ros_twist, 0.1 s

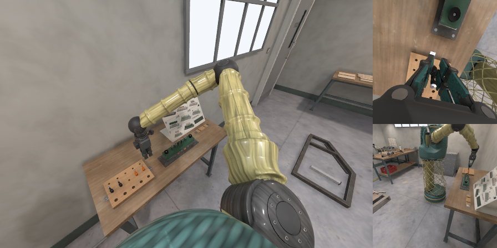R 621 -183 979, -1 1 -100, -100 -3 1, 16. Base. Camera 114 -57 1608, 57 -51 -64, -66 -75 0

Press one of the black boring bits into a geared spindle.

twist: {linear: {x: -0.010, y: -0.241, z: 0.027}, angular: {x: 0.00, y: 0.00, z: 0.00}}
gripper: {position: 0.000}
cmd_vel: {linear: {x: 0.000, y: 0.000}, angular: {z: 0.00}}
